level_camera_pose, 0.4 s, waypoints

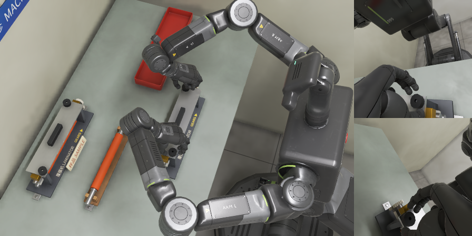R 44 1334 951, 0 100 0, 98 0 21, 35, tips 15 22 124, 24 71 125, 6 72 125, -10 40 66, -21 39 59. L -1 1333 687, 1 100 1, -98 1 -22, 35, tips 15 -22 124, 24 -71 125, 6 -72 125, -10 -40 66, -21 -39 60. Base. Camera 1456, 1 85 52, 100 -1 0
R511833488500600500598500521035t500500500i500500500m500500500r500500500l500500500 L500833422501600501402501478035t500500500i500500500m500500500r500500500l500500500 B500500500

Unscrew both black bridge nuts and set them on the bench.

R512834488500600500577500436035l500500499 L500834422500600500423500564035t499500500m500499500
